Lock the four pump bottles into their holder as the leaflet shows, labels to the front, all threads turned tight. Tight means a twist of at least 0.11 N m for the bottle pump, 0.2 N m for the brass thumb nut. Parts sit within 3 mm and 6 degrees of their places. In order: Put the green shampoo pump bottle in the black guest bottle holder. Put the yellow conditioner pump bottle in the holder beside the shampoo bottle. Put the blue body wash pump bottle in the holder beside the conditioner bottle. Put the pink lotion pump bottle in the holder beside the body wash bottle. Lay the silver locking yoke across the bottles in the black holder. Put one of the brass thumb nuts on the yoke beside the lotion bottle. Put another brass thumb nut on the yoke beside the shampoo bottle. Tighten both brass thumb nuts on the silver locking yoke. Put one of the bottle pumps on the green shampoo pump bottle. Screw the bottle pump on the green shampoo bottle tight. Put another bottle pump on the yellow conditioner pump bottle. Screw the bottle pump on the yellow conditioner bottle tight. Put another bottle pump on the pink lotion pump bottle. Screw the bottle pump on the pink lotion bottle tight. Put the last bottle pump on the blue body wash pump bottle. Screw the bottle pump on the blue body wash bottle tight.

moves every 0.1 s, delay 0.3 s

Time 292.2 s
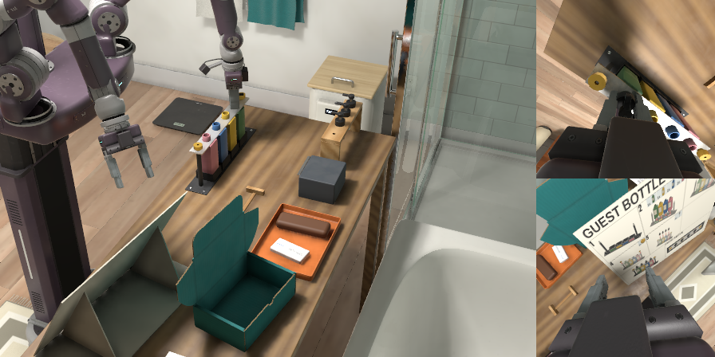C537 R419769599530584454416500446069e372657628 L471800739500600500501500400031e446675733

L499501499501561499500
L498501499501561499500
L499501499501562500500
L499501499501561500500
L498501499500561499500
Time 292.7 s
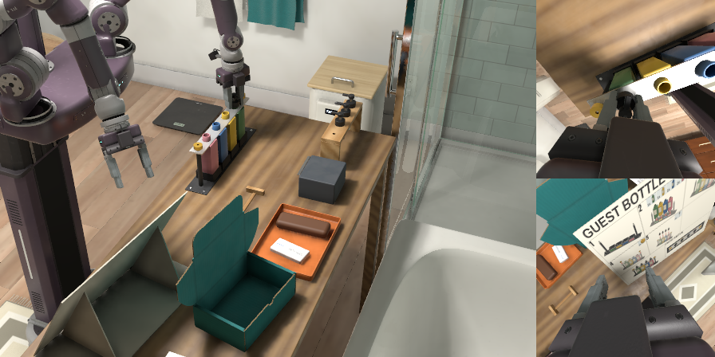C537 R419769599530584454416500446069e372657628 L471800739500600500411499454031e446675733

L498501499500561499500
L498502499501562499500
L499502499501559499500
L498501499500539500500
L498501499500516500519
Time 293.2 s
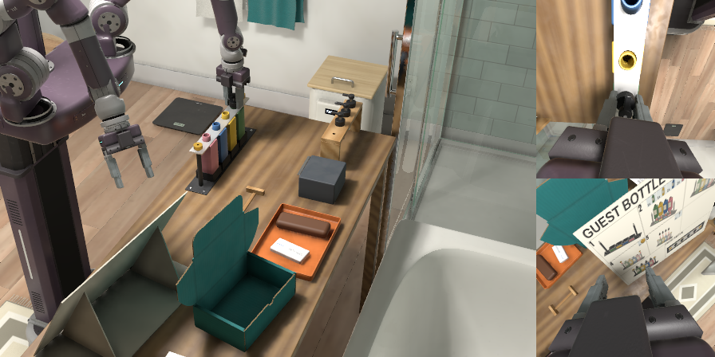C537 R419769599530584454416500446069e372657628 L471800739499600500419500559031e446675733

hold
hold
hold
L498499500500499499500
L498494500500493499500
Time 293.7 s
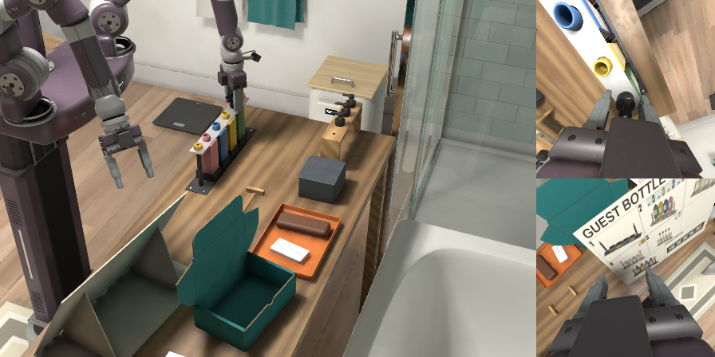C537 R420769599530584454416500446069e372657628 L471800739499600500454500589050e446675733

L498489499500484500520
L498491499500467500500
L498496499500451500500
L498500499499443500500
L499500499499441500500
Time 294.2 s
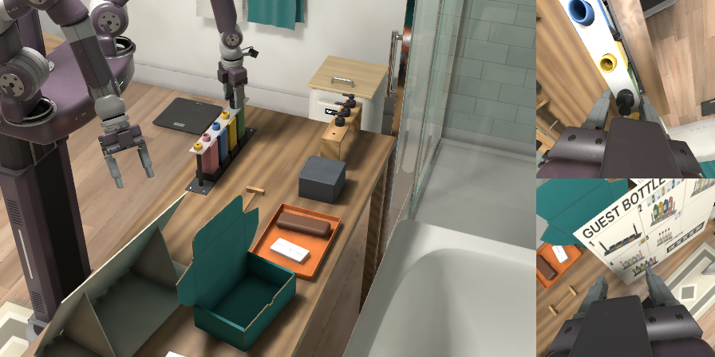C537 R419769599530584454416500446069e372657628 L471797739500600500440500580066e445673733

L498500500500441500500
L498500499500441500500
L498500499500441500500
L498500499500441500500
L498500499499441500500
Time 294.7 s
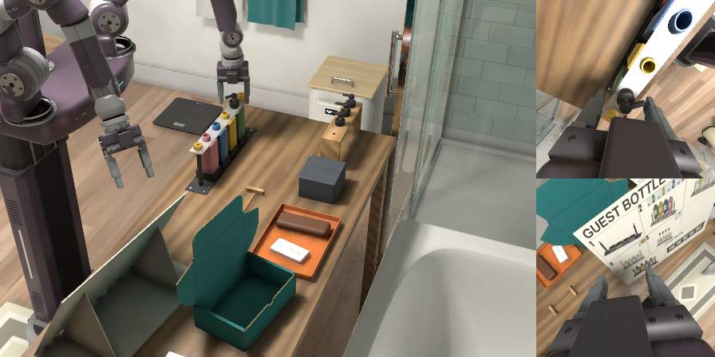C537 R420769599530584454416500446069e372657628 L471797739500600500401500490070e444672733

L498500499499440499500
L498500500500441500500
L498500500500441500500
L498500499500441500500
L498500499499441499500
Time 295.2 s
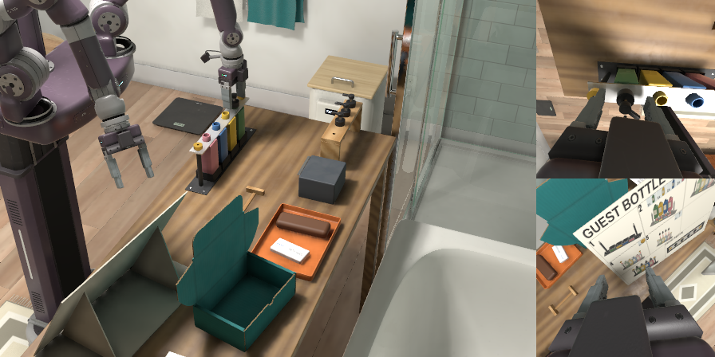C537 R420769599530584454416500446069e372657628 L471797739500600500462500408070e444672732

L498500499499441499500
L498501499500444500480
L498505499500462500500
L498510499500484500500
L498509500
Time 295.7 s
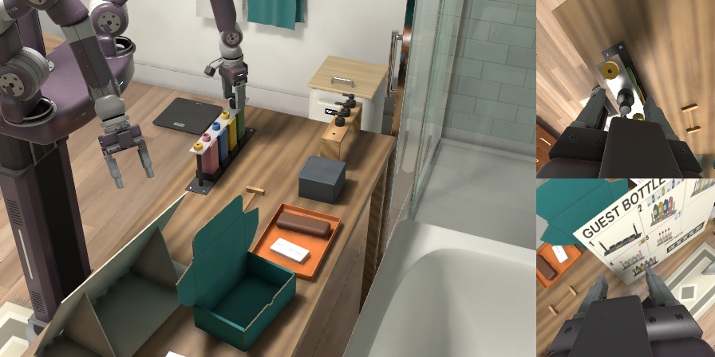C537 R419769599530584454416500446069e372657628 L471797739500600500562500421070e444672732

hold
hold
hold
hold
hold
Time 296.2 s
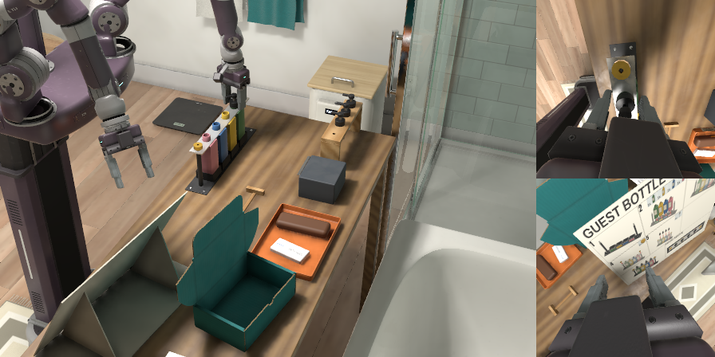C537 R420769599530584454416500446069e372657628 L471800739499600500579500438050e446675733

L498500499500500500467
hold
hold
hold
L498500499500512499500
L499500499500535499500
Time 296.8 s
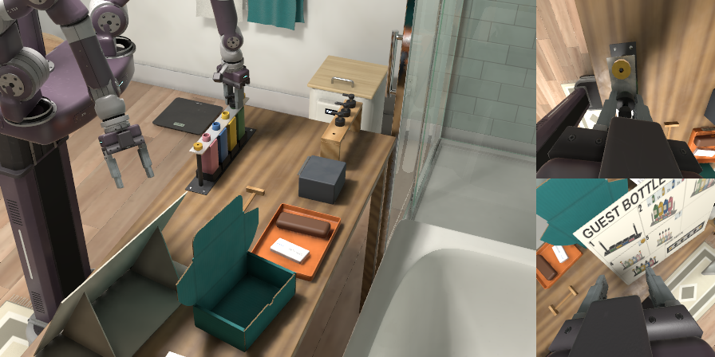C537 R420769599530584454416500446069e372657628 L471800739499600500579500438030e446675733

L499500499500553499500
L499500499501561499500
L499500499501561499500
L499500499501561500500
L498500499501562500500
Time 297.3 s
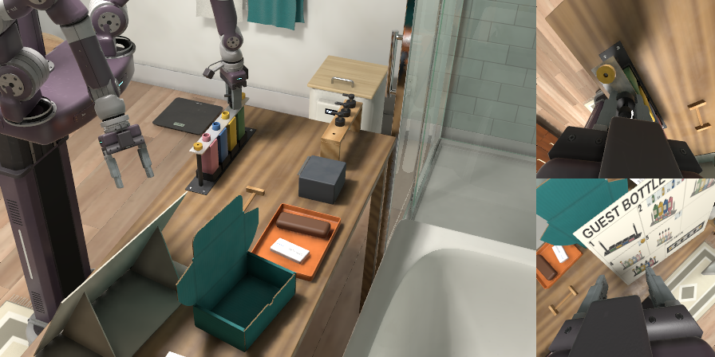C537 R419769599530584454416500446069e372657628 L471800739500600500535500407030e445675733

L498500499501562499500
L498500500501562499500
Re514502501 L498500500501562500500e510509504
L498500500501562500500
L499500499501562499500
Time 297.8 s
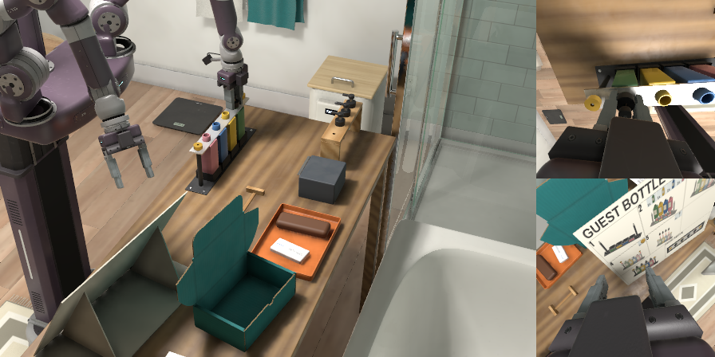C537 R419769599530584454416500446069e372657628 L471800739500600499432500427030e445675733

L498500499501562499500
L498500499501562499500
L499500500501562499500
L499500500501562499500
L498500499501550499500
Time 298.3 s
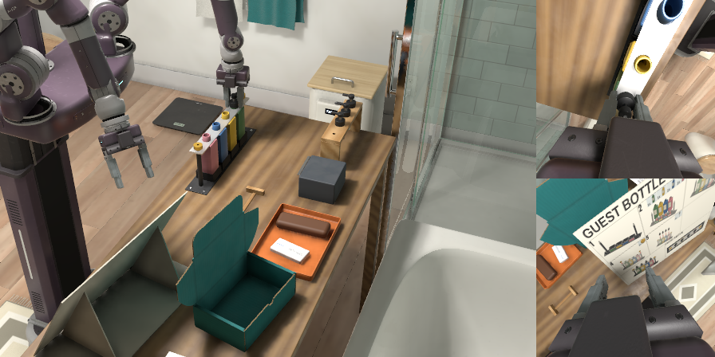C537 R419769599530584454416500446069e372657628 L471800739499600499404500528030e446675733

L498500499501527499500
L498500499500508499520
hold
hold
hold
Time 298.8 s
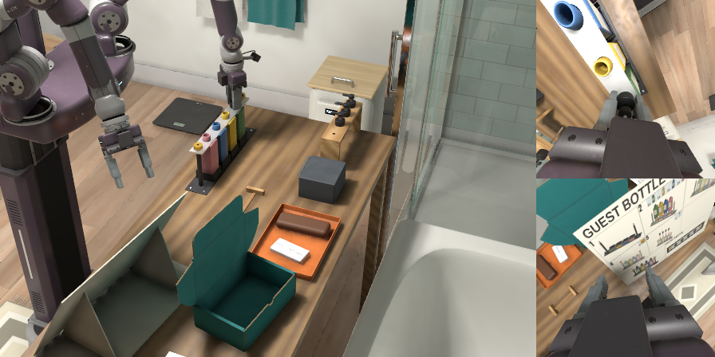C537 R420769599530584454416500446069e372657628 L471800739500600500454500589030e446675733

L498497499500497500500
L498491499500490500500
L498488500500476500520
L498492500500458500500
L498498499500445500500
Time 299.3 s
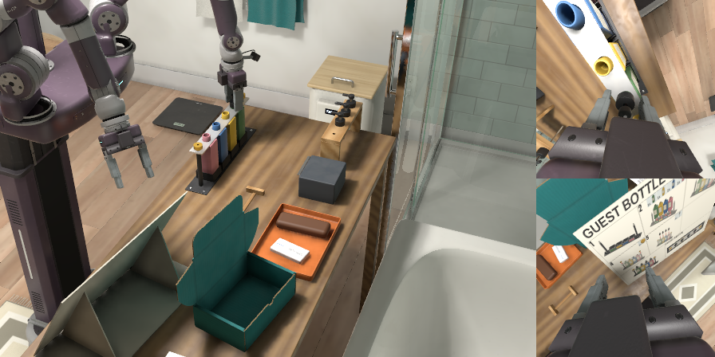C537 R420769599530584454416500446069e372657628 L471799739500600500451500587050e446675733

L499501499499441500500
L498501499499440500500
L498500499499440500500
L498499499500440500500
L498500499500440500500
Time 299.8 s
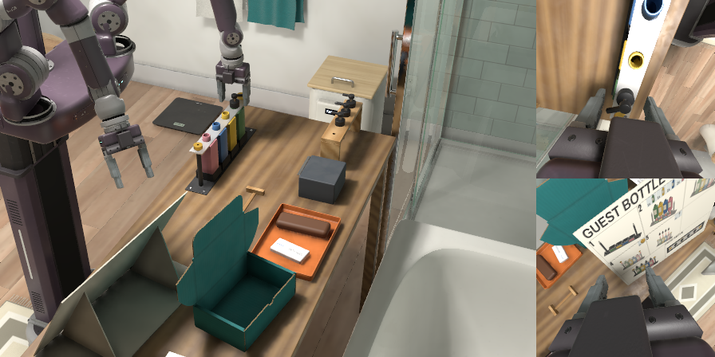C537 R419769599530584454416500446069e372657628 L472797739500600499402500521070e444672733

L498500499499440500500
L498500499499441500500
L498500500499440500500
L498500500500440500500
L498500499500440500500
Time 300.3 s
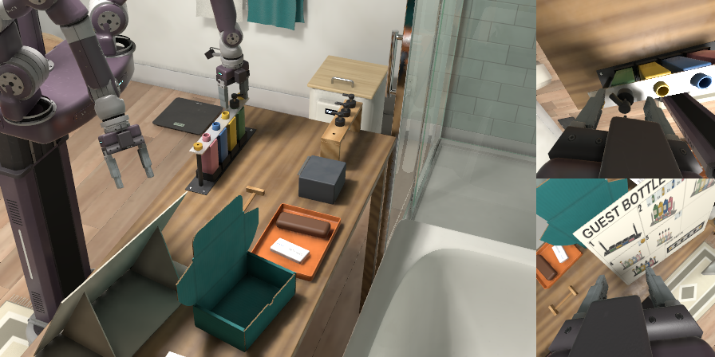C537 R419769599530584454416500446069e372657628 L472797739500600499436500423070e444672733

L498500499499441500500
L498500499499440500500
L498500499499440500500
L498500499499440500500
L498500499500441500500
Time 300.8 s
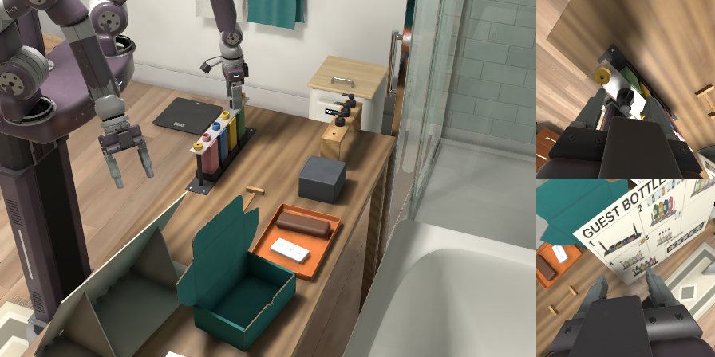C537 R419769599530584454416500446069e372657628 L472797739500600500537500407070e444672732

L498500499500441500500
L498500499500440499500
L498500500499440499500
L498500500499440500500
L498500499499440500500
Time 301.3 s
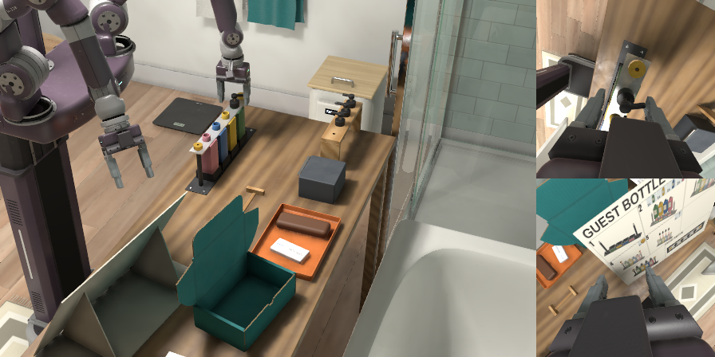C537 R419769599530584454416500446069e372657628 L472797739500600500599500489070e444672732

L498500499500440500500
L498500499500440500500
L498500499500441500500
L498503499500451499480
L498509499500473499500
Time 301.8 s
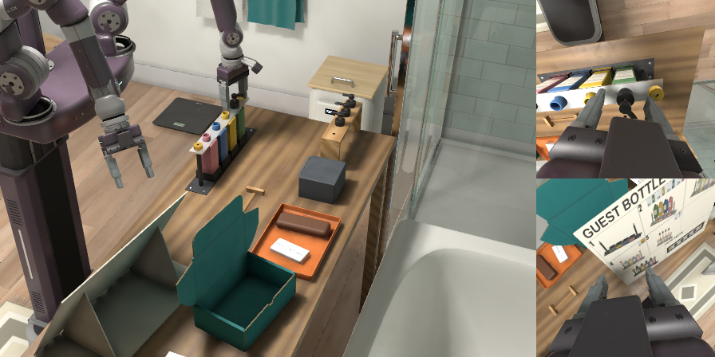C537 R419769599530584454416500446069e372657628 L471797739500600500556500583070e444672733

L497512499
hold
hold
L495511497
hold
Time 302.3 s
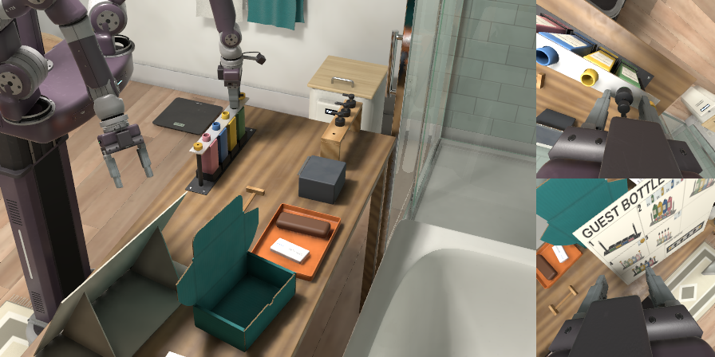C537 R419769599530584454416500446069e372657628 L472797740503600502504498600051e445673732

hold
hold
hold
L494516496495499505492
L493520494494499506465
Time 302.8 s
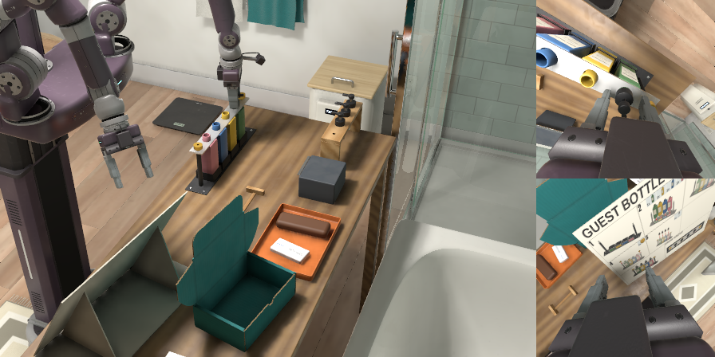C537 R419769599530584454416500446069e373657628 L472798740503600503505497600052e445673732

L493522492494499506500
R500502497 L505498502500500499512 B500500501
L503496504
hold
L496499500500501500500
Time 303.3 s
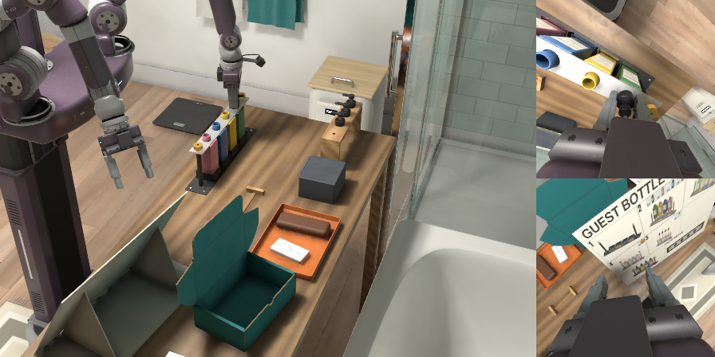C537 R419770599530584454416500446069e373657628 L471799739501600501504499600031e445674732

L497499499
L497500498500500500503
L495500496499500501500
L493500495498500502500
L494502497
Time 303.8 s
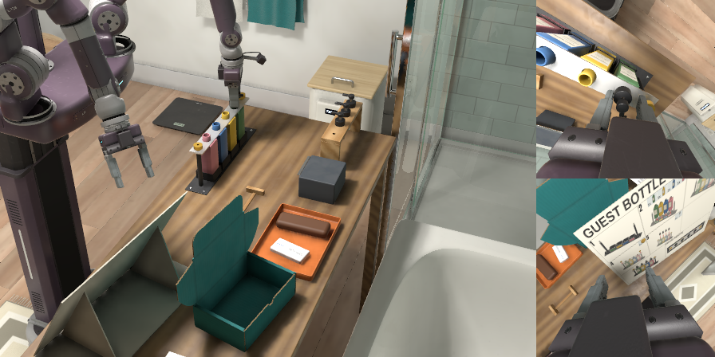C537 R420769599530584454416500446069e372657628 L472798740502600502505498600046e444673733

L496505499
L497506499
R497502498 L498506499
hold
hold
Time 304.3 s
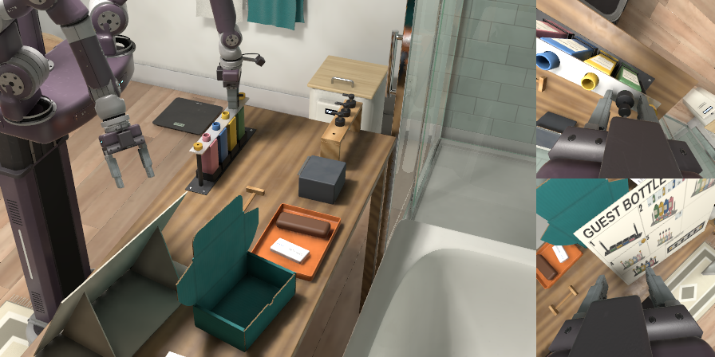C537 R420769599530584454416500446069e372657628 L471799739500600500505500600046e445673733

hold
hold
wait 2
L499500499500500500471
hold
hold
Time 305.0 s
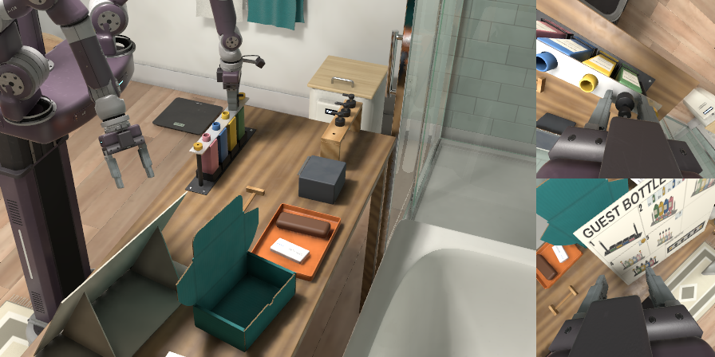C537 R420769599530584454416500446069e372657628 L471800739500600500505500600046e445675733

hold
L498500499501504500500
L498500499501524500500
L498500499501545500500
L498501500501556500500
L498501500501558500500
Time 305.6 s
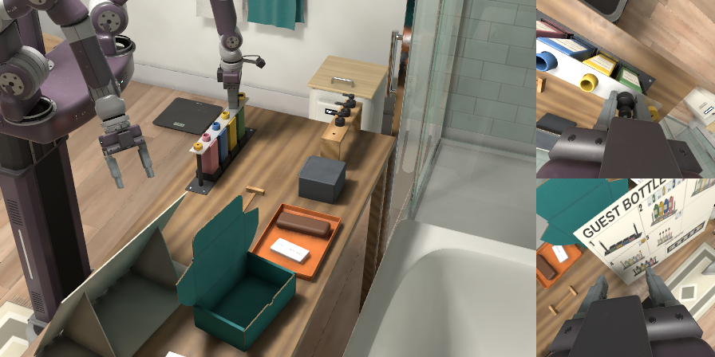C537 R420769599530584454416500446069e372657628 L471800739500600500507500600030e445675733

L498501500501558500500
L498501499501558500500
L498501499501559500500
L498501499501559500500
L498501500501559500500
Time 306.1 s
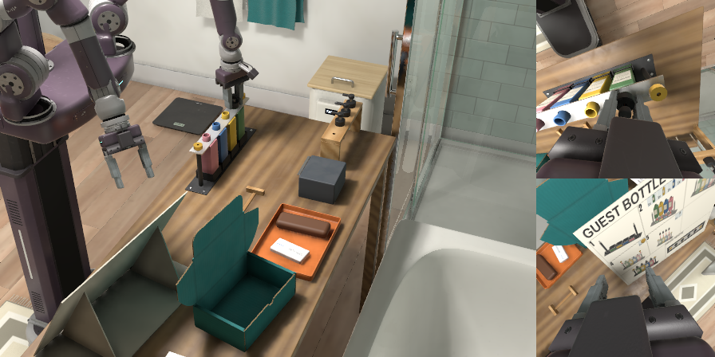C537 R420769599530584454416500446069e372657628 L471800739500600500584500554030e446675733

L498501500501559500500
L498501499501559500500
L498501499501559500500
L497501499501558500500
L497501499501556500500
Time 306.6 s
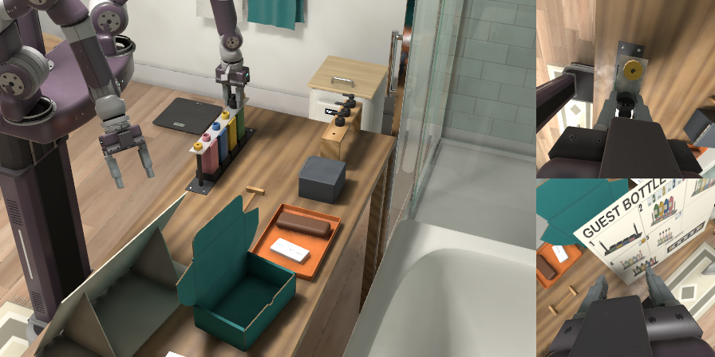C537 R420769599530584454416500446069e372657628 L471800739500600500588500453030e446675733

L497501500501544500500
L497501500501532500500
L497501500501525500500
L497501500501523500500
L497501500501522500500
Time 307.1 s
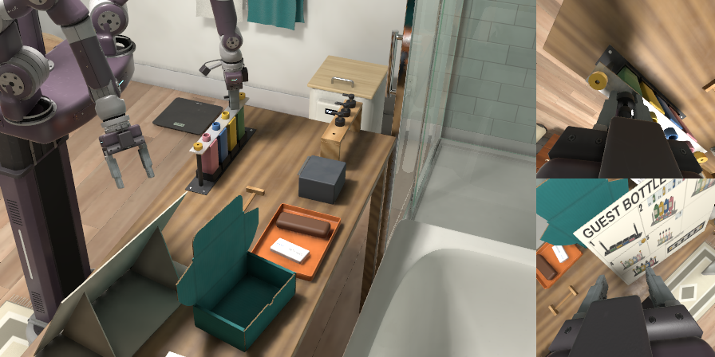C537 R420770599530584454416500446069e372657628 L471800739500600500510500401030e446675733

L497501500501523500500
L497501500501523500500
L497501500501521500500
L497501500501514500500
hold
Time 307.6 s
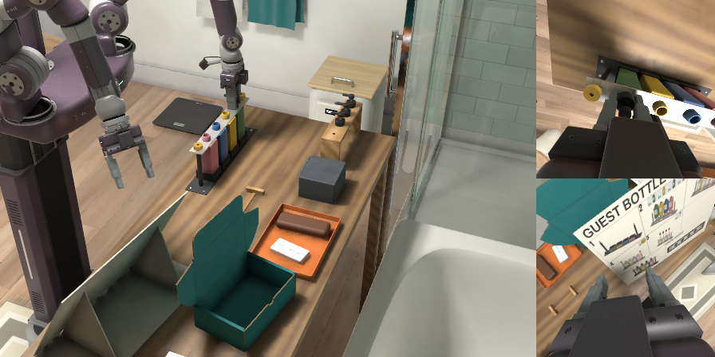C537 R420770599530584454416500446069e372657628 L471800739500600500468500405030e446675733

hold
L498500499500500500500
hold
hold
hold
L498500499500500500518
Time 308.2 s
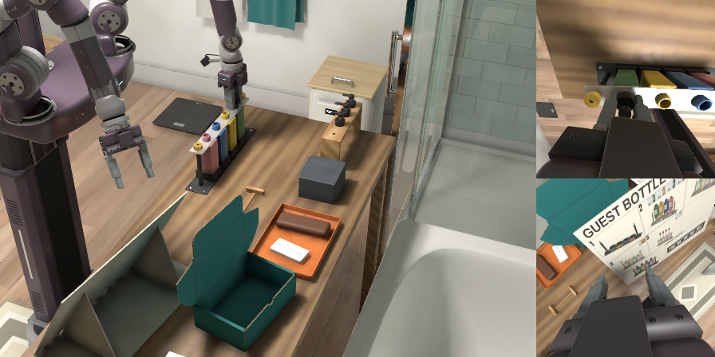C537 R420769599530584454416500446069e372657628 L471800739500600500450500414030e446675733

L498500500
hold
hold
hold
hold
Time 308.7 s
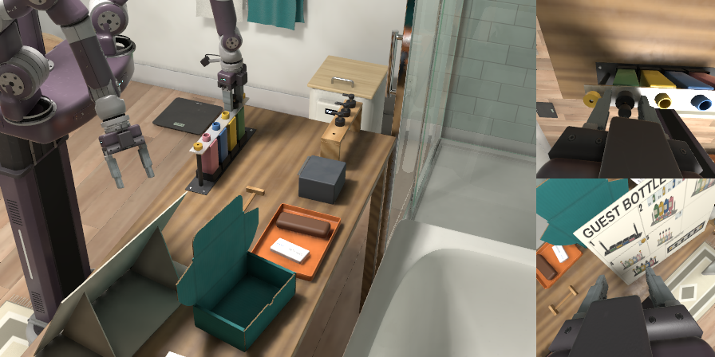C537 R420769599530584454416500446069e372657628 L471800739500600500450500414048e446675733

hold
L498488499
L499476498
L504467493500500498500
L511466485500500495500
L522477476500499489500
L530491469500498484500
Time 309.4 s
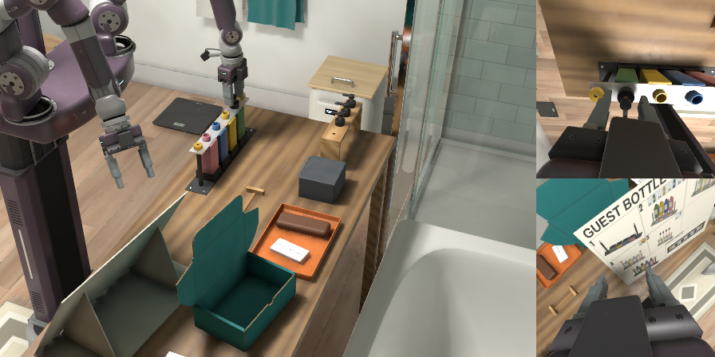C537 R420769599530584454416500446069e372657628 L472794739501600500450500414048e443671732

L532499467499498482500
L531499469499498481500
L527499473499498482500
L524498474498498483500
L526497471496499483500
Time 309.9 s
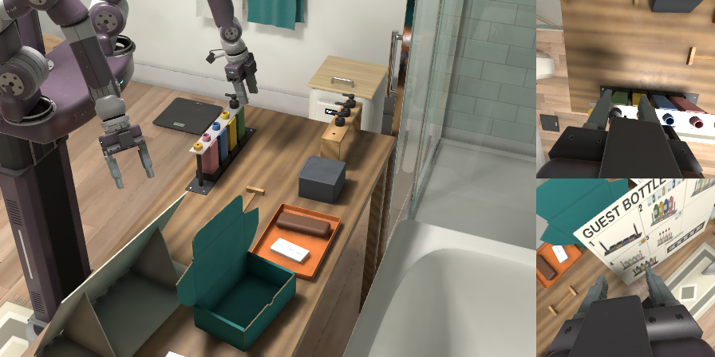C537 R420770599530584454416500446069e373657628 L485786726524597500453512412048e439665724

L530497466494499482500
L534497460493499485500
L536497456492499490503
L536498456493500496500
L533499459494500501500
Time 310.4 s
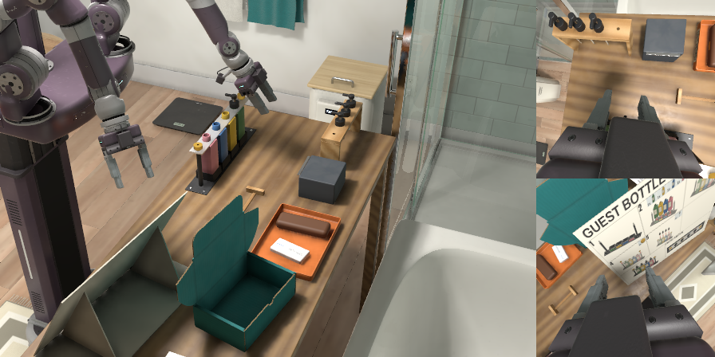C537 R419769599530584454416500446069e372657628 L501786712552586496461520410048e426678716

L527500464496499504500
L518500473498499504500
L510501482499500504500
L507500487499500503500
L508499487499500502500
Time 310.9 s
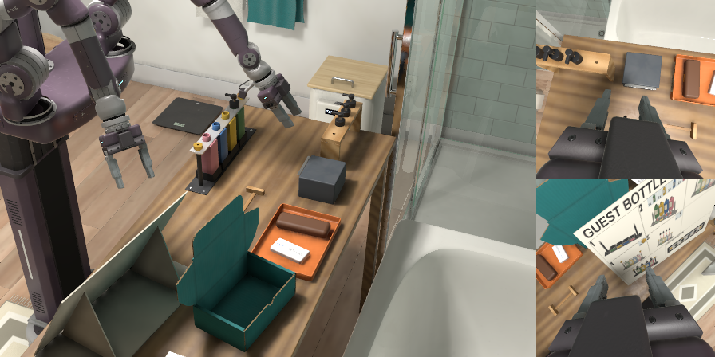C537 R420769599530584454416500446069e372657628 L518786693553584489463511408051e438682708

L508499487500500502500
L509500485499500503500
L508500484499499503500
L511500480499499503500
L519500473498500504500
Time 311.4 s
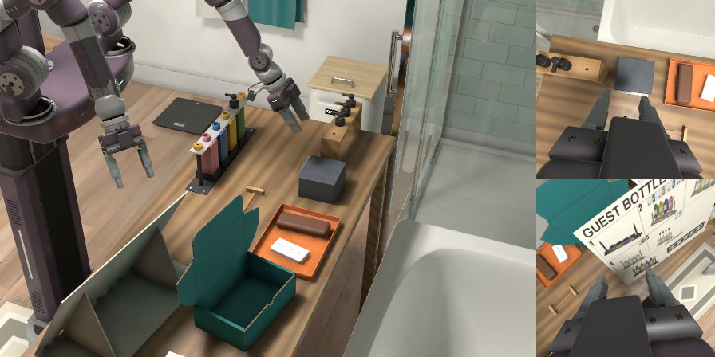C537 R420769599530584454416500446069e372657628 L523786688548587487462508408051e449680704

L523500468497500503500
L520500472497500501500
L512500482497500499500
L504499492
hold
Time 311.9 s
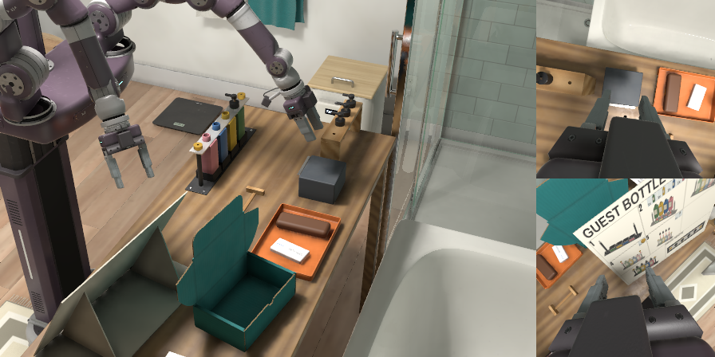C537 R420769599530584454416500446069e372657628 L534786676543589485462502407051e453687699

hold
hold
B500502500
B500509500
B500519500
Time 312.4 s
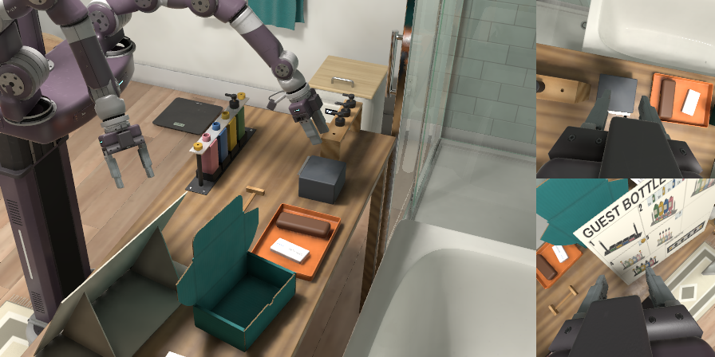C537 R420769599530584454416500446069e372657628 L536786673543588482462500407051e454691697

L498500502 B500531500
B500541501
B500550501
B500557501
B500563501
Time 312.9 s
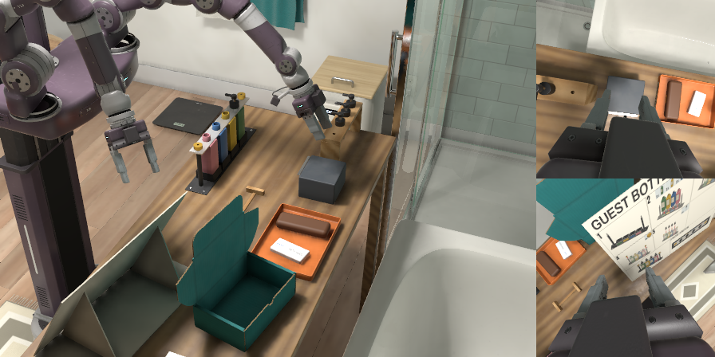C537 R423770607530584455416501446069e375657635 L540786680544588483462501407051e457691704

B500566501
R497501498 B499567501
B499567501
B500564501
B500559501
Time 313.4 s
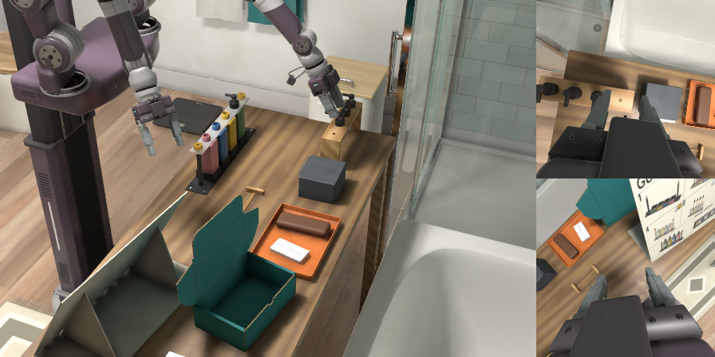C537 R435769637530584455416500445069e387657663 L552786711544588483463500407051e469691732

B500553501
B500546501
B500535501
B500524501
B500514500
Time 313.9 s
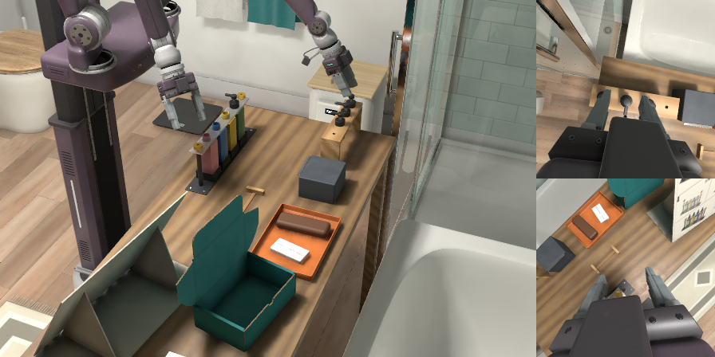C537 R446770666530584455416500445069e399657692 L562786740544588483463500407051e480691762

hold
R500500499 L500499499
hold
hold
hold
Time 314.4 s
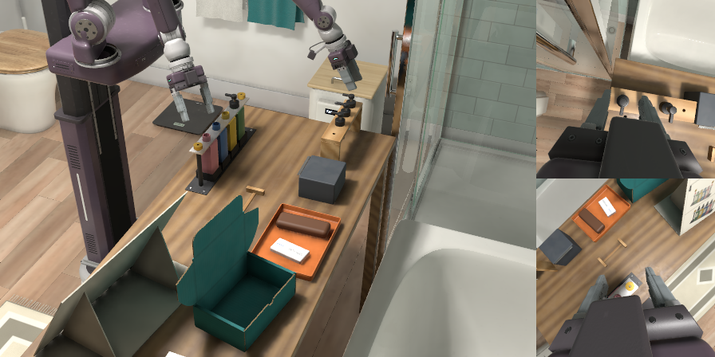C537 R451770675530584454417500445069e407657704 L567788749543589483463500407051e486695774

hold
hold
hold
L498498499
hold
